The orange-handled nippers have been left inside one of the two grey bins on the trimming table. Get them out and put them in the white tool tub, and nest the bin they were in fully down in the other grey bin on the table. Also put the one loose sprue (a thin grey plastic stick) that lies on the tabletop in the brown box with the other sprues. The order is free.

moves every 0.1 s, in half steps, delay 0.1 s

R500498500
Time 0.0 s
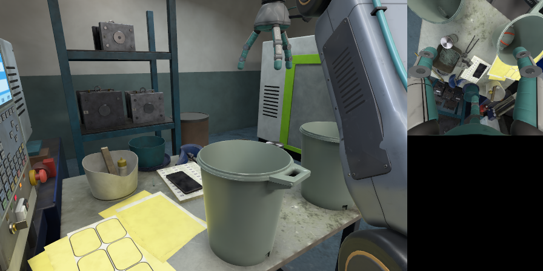C517 R544499414500600500413500451142t500418647i571541647m429541647e548469343

Rt500498499i502501499m498501499
Rt500490495i509505495m491505495
Rt500481488i518510489m482510489
Rt500477483i521512484m479512484
Rt500481485i517510486m483510486
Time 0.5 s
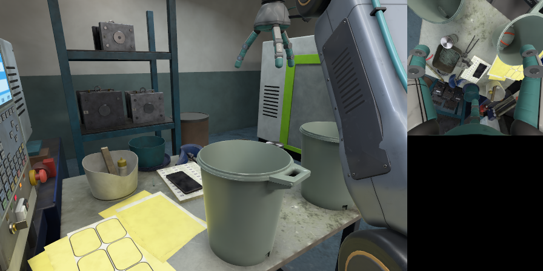C517 R544499414500600500413500451142t500404639i583547640m417547640e548470343

Rt500490491
hold
Rt500500499
Rt500501500i499500500m501500500
R497506490500506500500t500512510i489494508m511494508
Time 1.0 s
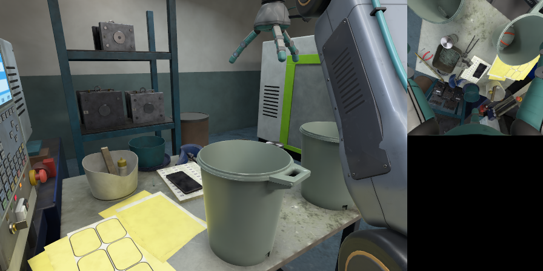C517 R544499414500600500413500451142t500391627i595555629m405555629e548470343

R491520477500518500500t500512510
R477540453500536500500t500511509i489494508m511494508
R466558432500554500500t500513509i492495506m508495506
R455574415500568500500t500512508i488493509m512493509
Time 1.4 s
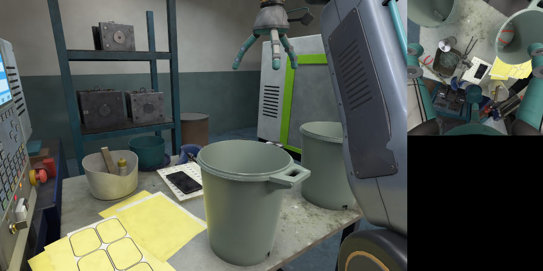C517 R543502410500600500408500461142t500403637i584549637m416549637e548466338

R450586405500578500500t500511507i489493508m511493508
R448592399500584500500t500509504i489494506m511494506
R446594397500586500500t500508502i495497503m505497503
R446594395500586500500t500506501i496498501m504498501
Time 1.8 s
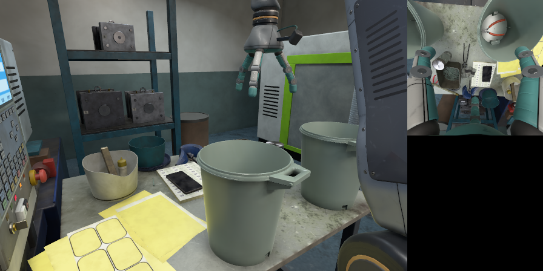C517 R535516396500600500400500501142t500417646i572541646m428541646e546458320

R446594395500584500500t500497499i497498502m503498502
R448592397500580502500t500500501i485491504m515491504
R452586403500572502500i498499500m502499500
R459572416500558502500t500509503i493496502m507496502
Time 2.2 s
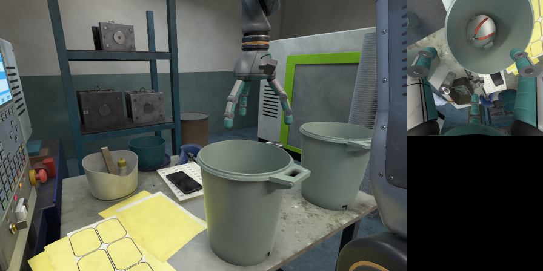C517 R526531380500600500410500544135t500419646i563536649m437536649e546454306

R468554434500544500500t500519504i483490503m517490503
R477534455500528500500t500503501i497498501m503498501
R489518477t500494498i508505497m492505497
hold
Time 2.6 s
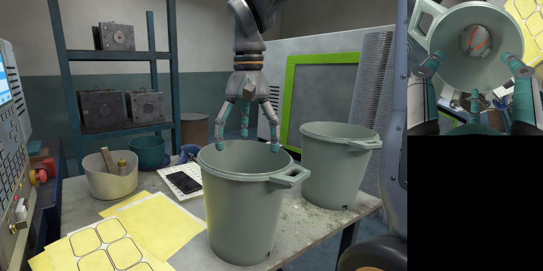C517 R521539369500600501423500564115t500430650i555532651m445532651e547453299

R500502498
hold
Ri502501499m498501499
R500502500
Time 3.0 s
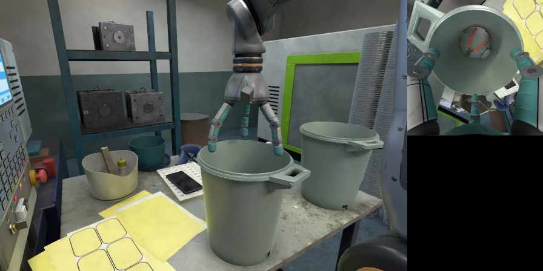C517 R521540369500600501424500565138t500422647i567539647m433539647e547453298

R500516498498502500500
R502534496
R502552496
R502564498
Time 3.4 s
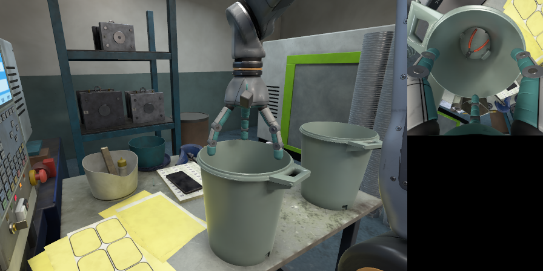C517 R521543368500600500424500565140t500422647i568539646m432539646e547453299

R502572498
R500574498
R500566500
R500550500
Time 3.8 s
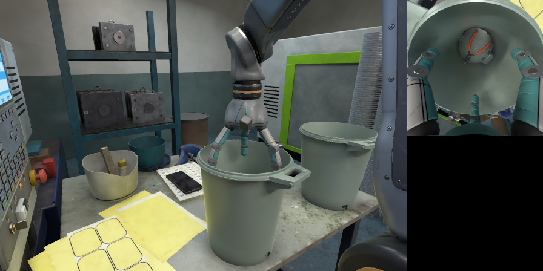C517 R521554368500600499425501566140t500422647i568539646m432539646e545454303

R500532500
hold
hold
hold
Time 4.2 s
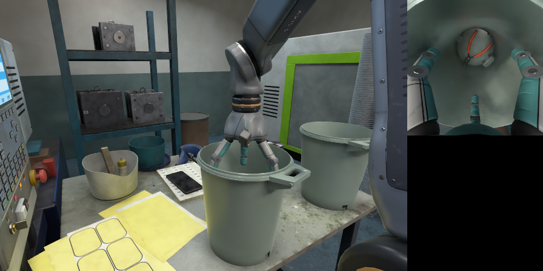C517 R521559368500600500425500566140t500422647i568539646m432539646e544455306

hold
Rt500493498i506503499m494503499
Rt500480490i516509491m484509491
Rt500479488i517510489m483510489
Rm488507491
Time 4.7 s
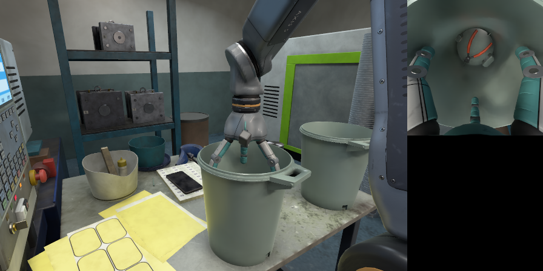C517 R521560368500600500425500566142t500413643i574542644m424544643e544455306

Rt500486491i514509490m489507492
Rt500484489i516511488m487508490
Ri518512487m485510489
Rt500482488i519514485m483511488
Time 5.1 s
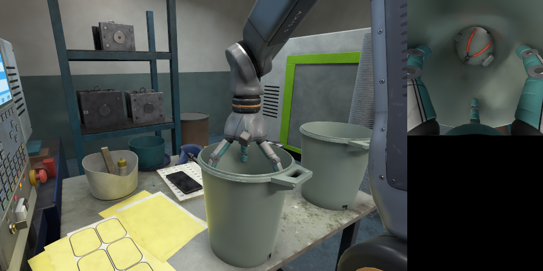C517 R521560368500600500425500566142t500411640i575541642m424543642e544455306

Rt500481487i521516483m481512486
Ri523517481m479514484
Rt500481488i525519479m478516483
Rt500480488i527521477m476517481
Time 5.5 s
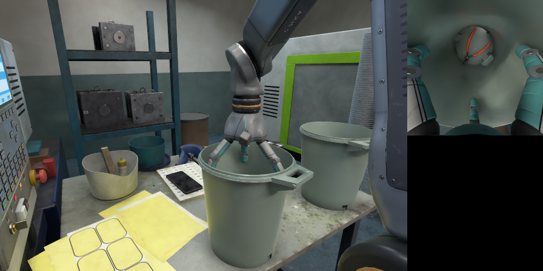C517 R521560368500600500425500566142t500410639i574540642m424541642e544455306

Rt500479487i529522474m475519478
Rt500478486i530523471m473519476
Rt500476485i531524466m471519474
Rt500475484i533524462m469519471
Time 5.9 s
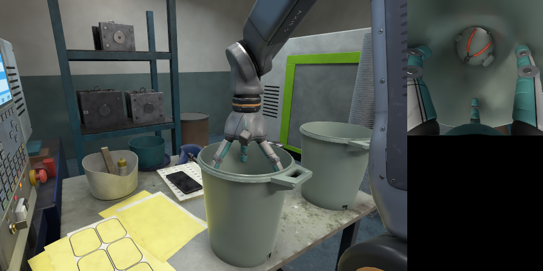C517 R521559368500600499425500566142t500412640i575542646m425544644e544455306

Rt500473482i532523463m467520466
Rt500472481i531521465m466520463
R502500502500500502500t500471480i529520467m467519463
Rt500470480i527519469m469518466
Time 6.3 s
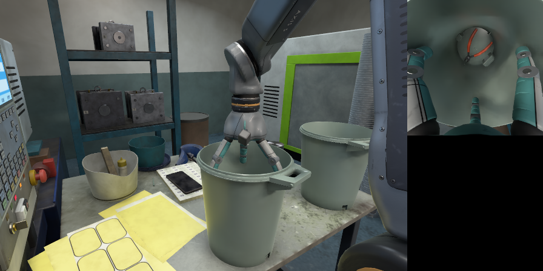C517 R521559368501600499425501566142t500414641i574543646m425545645e544455306

Rt500469479i526518470m470517467
Rt500469478i524517471m472516469
Rt500468478i522515473m474515471
Rt500468477i521515473m477515472
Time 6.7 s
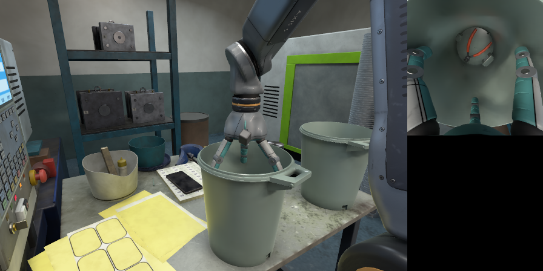C517 R521559368500600500425500566142t500413641i573543647m424543645e544455306

Rt500468476i521515473m479514473
Rt500468475i521516472m481514474
Rt500467475i521516472m481515474
Rt500467475i521517473m481515474
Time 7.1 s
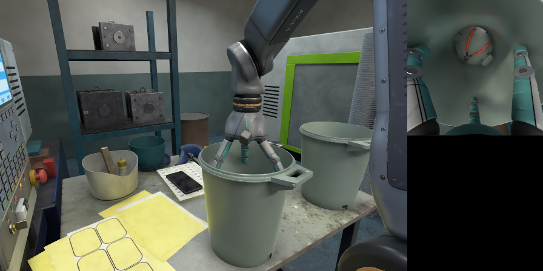C517 R521559368499600500425499566142t500410639i573540648m425541647e544454306

Rt500467474i521518472m481516473
R500502500i520519472m481517473
Rt500467473i520520472m481518473
Rt500467472i520521472m481519473
Ri519521472m481519473
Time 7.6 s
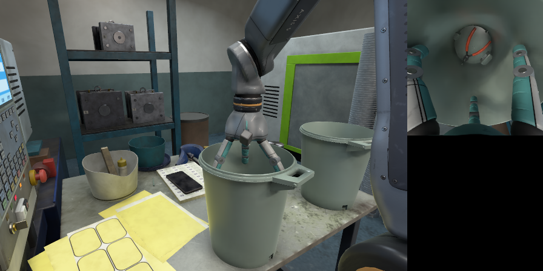C517 R521559368499600501425499566142t500408639i573538648m425539647e544454305

Rt500466471i519522472m481519473
Ri519522472m482520473
Ri519522472m482520473
Ri519522472m482521473
Rt500467472i519521472m482520473
Ri519521472m482521473
Ri520521471m481520472
Ri520521472m481520473
Rt500467473i520520472m481519473
Ri520520471m481519472
Ri520520471m481519472
Ri520520471m481519472
Rt500467473i520520471m481519472
Rt500467474i520520472m481519473
Ri520520472m481519473
Rt500468474i520520472m481519473
Ri520520471m481519472
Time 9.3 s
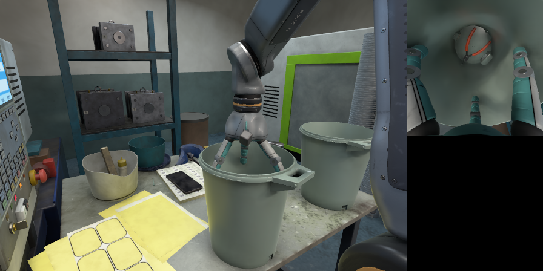C517 R521559368499600501425499566142t500408639i572541648m427543647e544454305

Rt500469474i520520471m481519472
Ri520520471m480518472
Rt500468474i520520471m480518472
Ri520520472m480518473
Rt500467473i520520471m480518472
Ri520520471m480518472
Rt500466472i520520472m480518473
Ri520520471m480518472
Rt500466471i520520471m480518472
Ri520520471m480518472
Ri520520471m480518472
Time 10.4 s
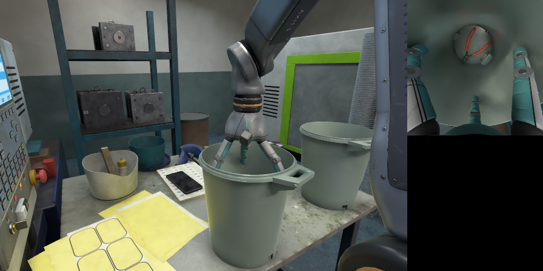C517 R521559368499600501425499566142t500408639i571542648m428543647e544454305

Ri521520471m480518472
Rt500467472i521519472m480517473
Ri521519472m480517473
Ri521519471m480517472
Ri521519471m480517472
Ri521519471m480517472
Ri521519471m480517472
Ri521519472m480517473
Rt500468473i521519472m479517473
R500498500i521519472m479517473
R500484500i521519471m479517472
R500462500i521519472m479517473
R504426504t500469474i521519471m479517472
R510392505498502500500t500469475i521519472m479517472
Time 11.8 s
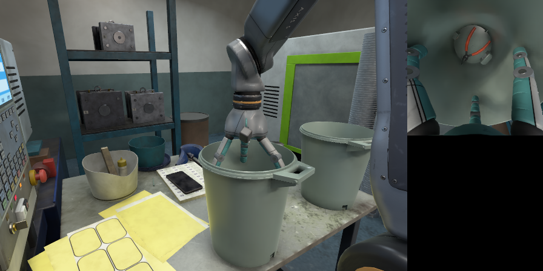C517 R521557368499600500424500566142t500407638i571542648m428542648e545454305

R517364509500506500500i521518472m479517472
R521342511500508500500t500470476i521518472m479517472
R525330513500508498500i522518472m478518472
R527324514500508498500t500470475i522518472m478518472
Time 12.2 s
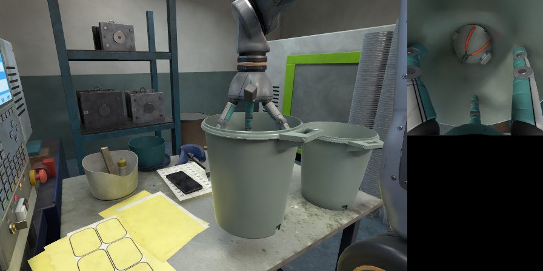C517 R523536369499600500426500568142t500406638i571542648m428541648e547453298

R527324514500508500500i522518472m478518472
R529324514500510500500i522518472m478518472
R539332522500512500500t500470474i522519472m478518472
R558342533502516500500i522519472m478518472
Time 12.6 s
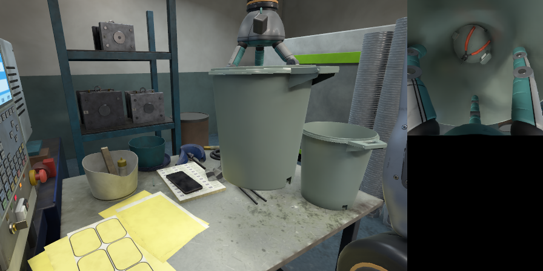C517 R527509372500600500429500571142t500406638i571541648m429541648e548453296

R587374549504520498500t500469474i522518472m478518472
R616412563508524498500i522518472m478518472
R637450574510526497500i522518472m478518472
R649476581510528497500t500471475i522519471m478519471
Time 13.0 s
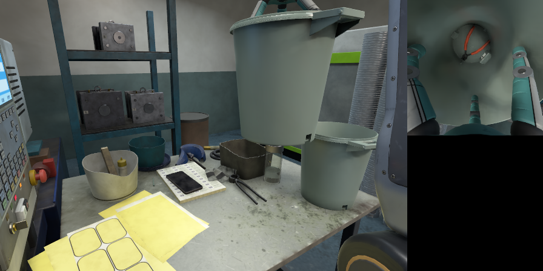C517 R541489379500600502437498578142t500405637i571540648m429540648e549454304

R655492585512528497500t500472476i522519471m478519471
R655498585512528497500i522519471m478519471
R655502585512528497500t500472477i521519471m478519471
R655502585512528497500i521519471m478519471
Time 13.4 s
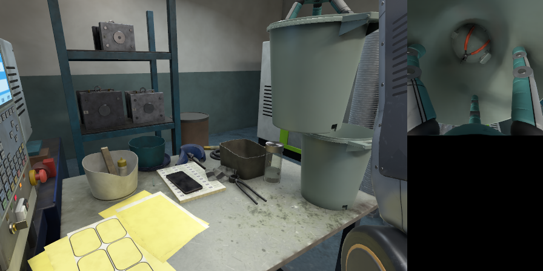C517 R565488393501600508450494586142t500405637i571541648m429540648e554456315

R656504587510528497500i521519471m478519471
R654510587510528497500i521519471m478520471
R637536586504526500500i521519471m478520471
R615568581496520502500i521519471m479520471
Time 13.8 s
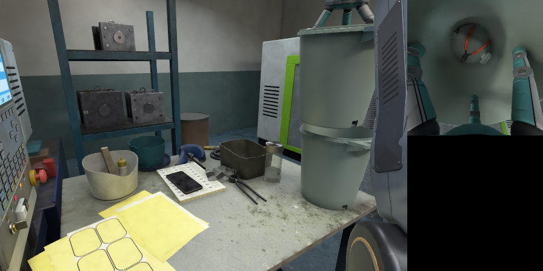C517 R589489407503599513463489592142t500405638i571541648m429540648e564463331

R580598571486514505500i521519471m478520471
R550618557480506505500t500472475i521519471m478520471
R525628541480502505500i521519471m478519471
R512632525484500503500t500471475i521519471m478519471
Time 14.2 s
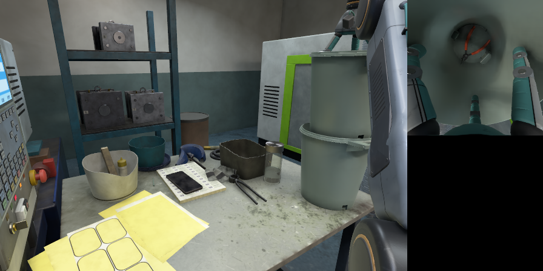C517 R602504418501600506470495595142t500406638i571541648m429541648e575477348

R505632514i521519472m478519472
R502630504496502502500t500470475i521519472m478519472
R500624500t500470474i521518471m478519471
R498614496i521518472m478519472
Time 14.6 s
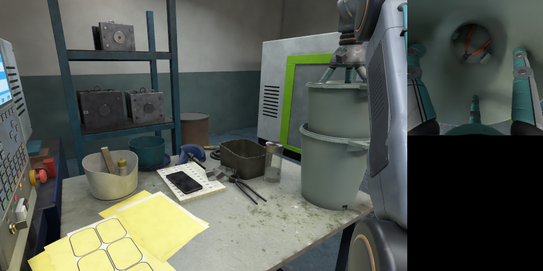C517 R604526420500600500470500596142t500406638i571542648m429541648e575477349

R498602496500500500500i521518472m478518472
R500588496i521518472m478518472
R500568496t500470475i521518471m478518471
R500550496t500471476i522518472m478518472
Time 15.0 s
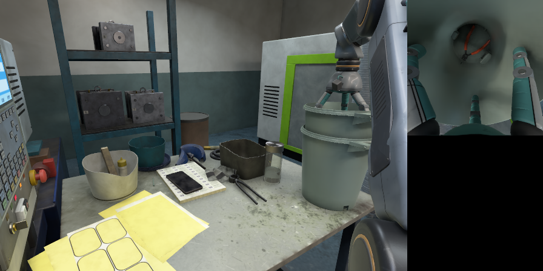C517 R603543420499600500471499596142t500406637i571542648m429541648e574476347

R500530496i522518472m478518472
R500516498t500472477i522518472m478518472
Rt500472477i522518471m478518471
Ri522518471m477518471
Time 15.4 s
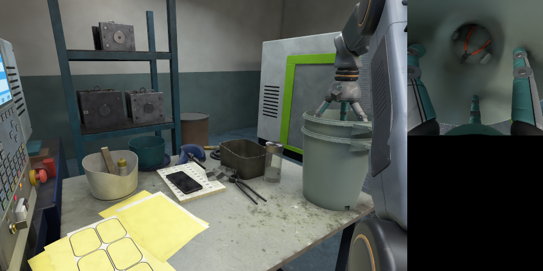C517 R603548420499600501471499596142t500405637i571542648m430542648e575476347

Ri522518472m477518472
Ri522518472m477518472
Ri522518472m477517472
Ri522518472m477517472
R498504500t500471476i522518471m477517471
Ri522517471m477517471
R500508500i522517472m477517472
R500510500i522517472m477517472
Ri522518472m477517472
R500500500500500500500i522518471m477517471
R500500500498500500500t500471475i522518471m477517471
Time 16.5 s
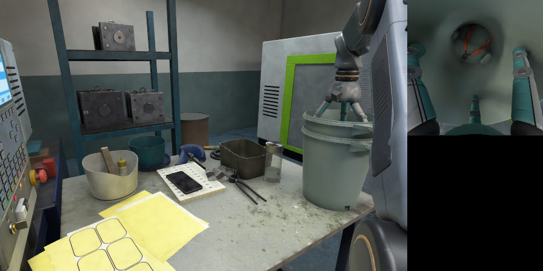C517 R603548419499600502471498596142t500405638i571541648m430541649e575475346

Ri522518471m477517471
R498498500i522518471m477517471
Rt500471475i522518472m477517472
Ri522518472m477517472
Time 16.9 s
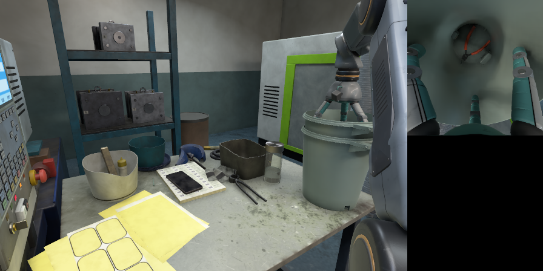C517 R604548420499600502471498596142t500405637i571541648m429541648e574475346

Ri522518472m477517472
Ri522518472m477517472
R500500500i523518471m477518471
Ri523518471m477518471
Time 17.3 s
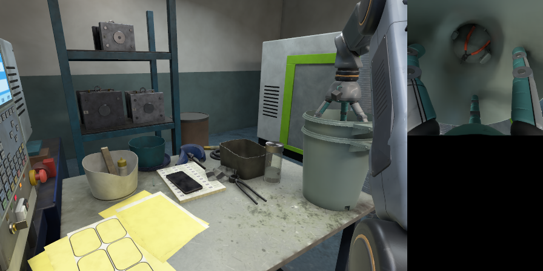C517 R603548420499600502471498596142t500404637i571541648m429540649e574475346

Rt500471475i523518471m477518471
Ri523518471m477518471
Ri523518471m477518471
R500500500496500498500t500500503i499501495m501501495
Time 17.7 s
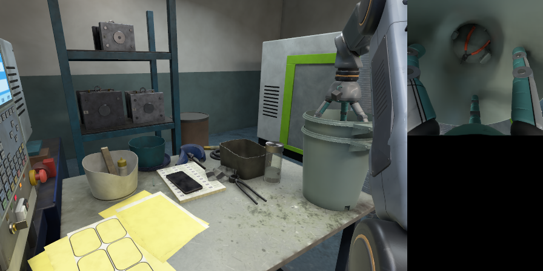C517 R604548420499600502471498596142t500405637i571541648m429541648e575475346

R498498498t500509507i497498497m503499497
R498490498t500517508i496498498m504498498
R498478500t500521507i495496500m505497500
R500456500498500500500t500515504i495497501m505497501
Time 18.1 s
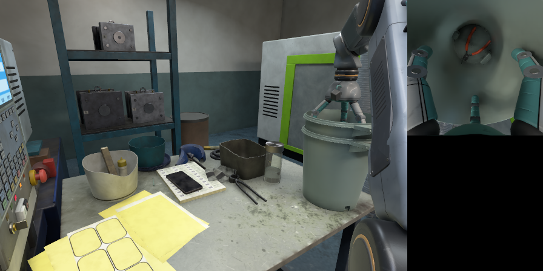C517 R603547420500600500471500596142t500416645i567539646m433539646e574476347

R500434500496500500500t500507501
R500420498t500502502i492495502m508495502
R498422498496500498500t500513503i477486503m523486503
R498440498t500500501i497498501m503498501
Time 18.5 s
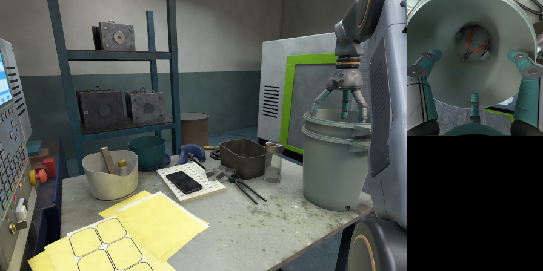C517 R604538420500600499471501596126t500426648i560535647m440535648e574476347

R498464500t500498498i507504498m493504498
hold
hold
hold
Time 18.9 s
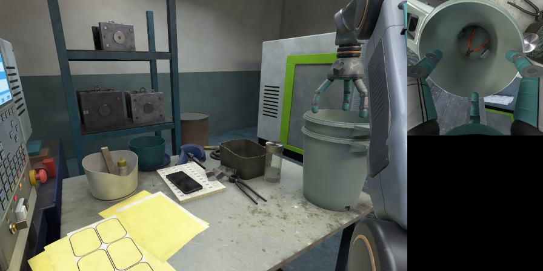C517 R603532420501600498471502596127t500427647i562535647m439535647e574477348

Ri501501500
hold
hold
R500496498
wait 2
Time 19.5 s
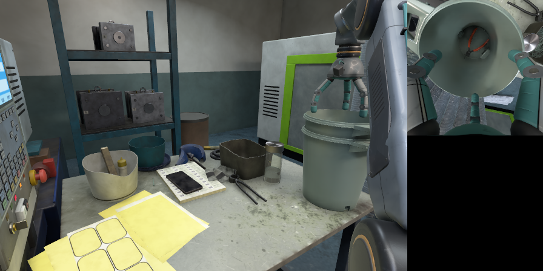C517 R603532420500600498471502596130t500427646i563537647m437536646e574477348

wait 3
Rt500498500i502501500m497502500
Rt500494500i505503500m495503500
Rt500493500i507504500m493504500
Rt500494500
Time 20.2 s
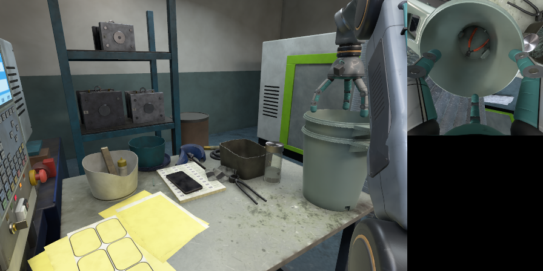C517 R604531420500600498471502596136t500424646i566538646m434538646e574477348

hold
hold
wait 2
Rt500504501i495497501m505497501
Rt500521506i482490505m518490505
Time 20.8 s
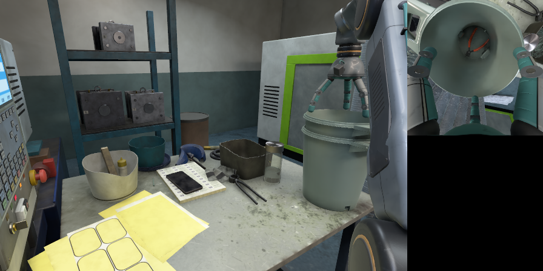C517 R604531420500600498471502596142t500418646i571541646m429541646e574477348

Rt500526507i482490505m518490505
Rt500526506i482490504m518490504
Rt500523502i482489502m518490502
Rt500516501i482489501m518490501
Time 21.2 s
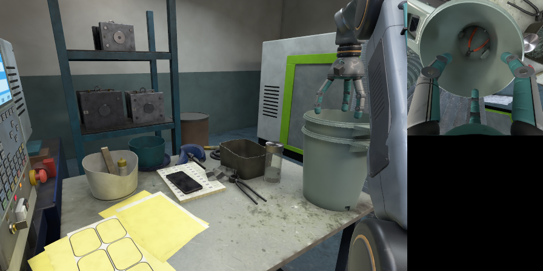C517 R604531420500600498471502596099t500446654i551530652m449530651e574477348

Rt500512499i482490499m518490499
Rt500509498i484491498m516491498
Rt500509497i488493497m512493497
Rt500510496i491495497m509494497
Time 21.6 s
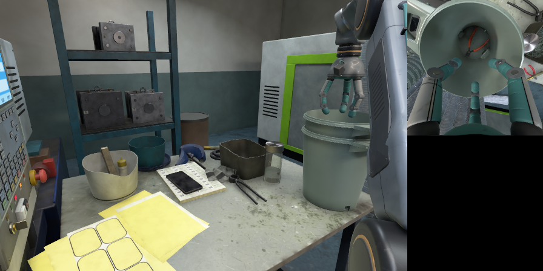C517 R604531420500600498471502596055t500463653i530518651m470518651e574477348

Rt500510496i494496497m507496497
Rt500508496i495497497m505497497
Ri497498498
hold
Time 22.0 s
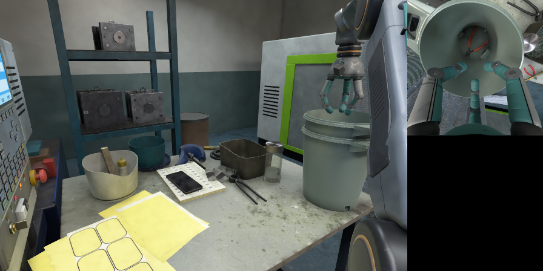C517 R604531420500600498471502596035t500474648i522513647m478513647e574477348

R500500498500510500500
R500502496500530500500
R502504492500558498500
R501506490502590498500
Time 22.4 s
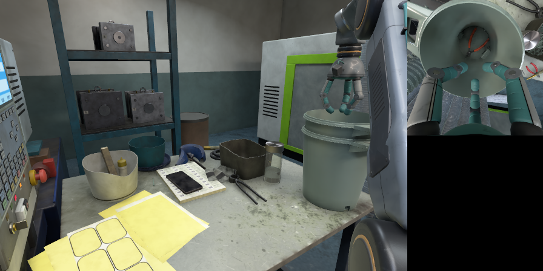C517 R604532419500600498478502598033t500475647i521512647m479512646e574477348

R503510486502614496500
R505512484502630496500
R505514482502640496500
R505512484502644496500
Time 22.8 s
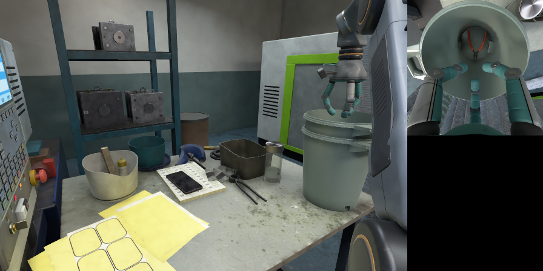C517 R604534417501600498537501593033t500475647i521512647m479512646e574475346

R505512484504646496500
R505514484504646496500
R505514482504646496500
R505512482504646498500
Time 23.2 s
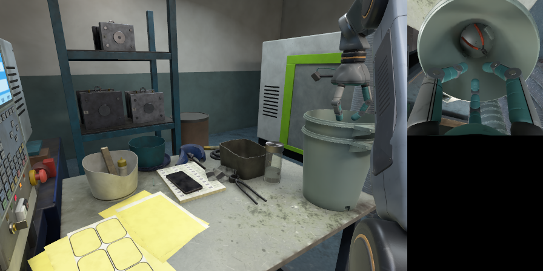C517 R605536415502600498592499539033t500475647i521512647m479512646e574473344

R505514484504646498500
R505512484504646498500
R505516484504646498500
R505522484504646498500
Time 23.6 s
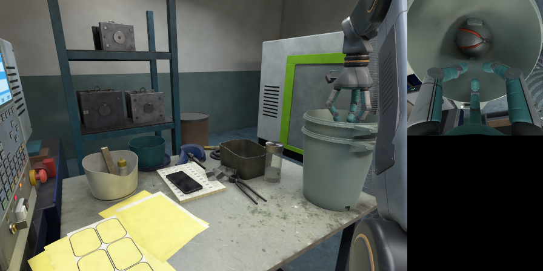C517 R606538412502600499593498463033t500475647i521512647m479512646e574471341

R505546486502624498500
R503584490502584498500
R502616494500546498500
R500636496
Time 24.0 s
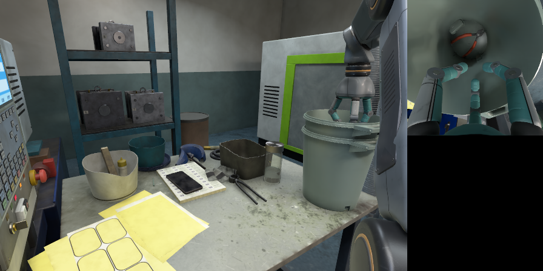C517 R607547410502600499553498415033t500475647i521512647m479512646e574471340

R498642498
R498642498
R498638498
R500628498
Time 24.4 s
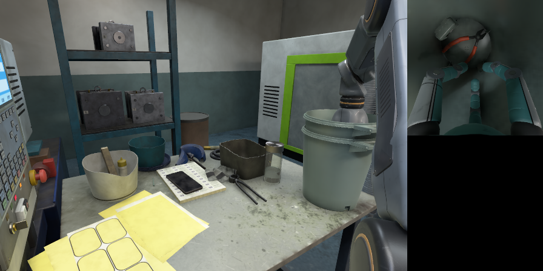C517 R607569410503600498549497413033t500475647i521512647m479512646e576474344

R500610498
R500588500
R496562502502500502500
R493538508
